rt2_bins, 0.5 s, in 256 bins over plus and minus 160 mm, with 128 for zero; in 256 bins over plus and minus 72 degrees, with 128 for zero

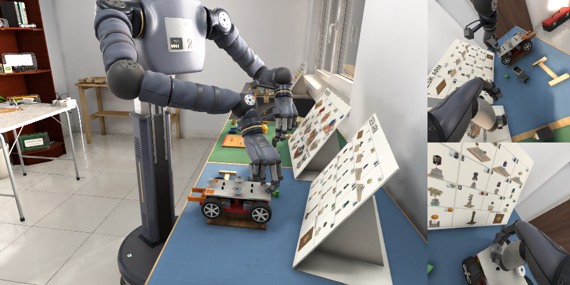R 596 -102 854, 0 0 -100, 94 -33 1, 18, tips 16 31 124, 24 62 124, 7 66 125, -10 43 56, -22 41 51. L 450 169 895, 0 0 -100, -67 74 0, 37, tips 14 -20 125, 23 -73 125, 7 -73 125, -10 -40 66, -21 -39 59. Base. Camera 996 -686 1216, -68 66 -33, 70 72 0

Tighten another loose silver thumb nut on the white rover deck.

0 128 127 129 128 129 158 155 128 120 129 128 136 129 128 134 128 128 126 132 128 127 130 128 128 128 128 128 128 155 128 128 128 128 128 128 128 128 128 128 128 128 128 128 128 128 128 128
